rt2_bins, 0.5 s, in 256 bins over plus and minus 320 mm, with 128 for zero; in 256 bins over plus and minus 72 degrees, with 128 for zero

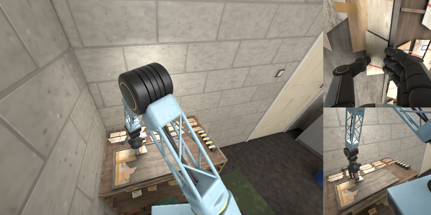R 577 356 60, 14 3 -99, 97 19 14, 35, tips 0 -30 176, 30 28 178, 0 28 178, -30 28 178. Base. Camera 26 199 886, 79 -4 -61, -5 -100 0

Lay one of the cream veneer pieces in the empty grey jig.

0 129 129 127 128 128 128 222 128 127 128 128 128 128 128 128 128 128 128 128 128 128 128
